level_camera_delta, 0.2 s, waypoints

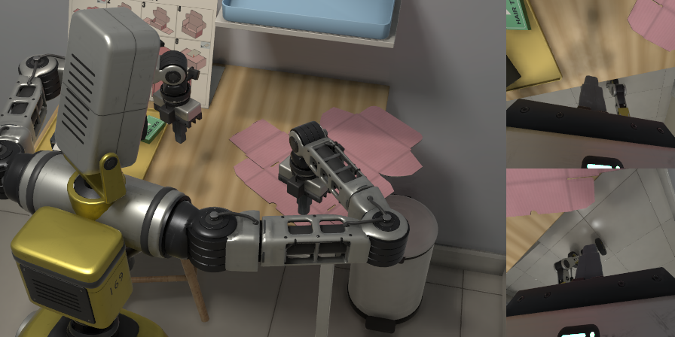R 98 1307 1180, 0 100 0, 77 0 -64, 0. L -188 1305 1414, 0 100 0, 78 0 -63, 0. Base. Camera 1457, -1 71 71, 100 1 0

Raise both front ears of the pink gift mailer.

R500500500 L500500500500500500501 B554498464
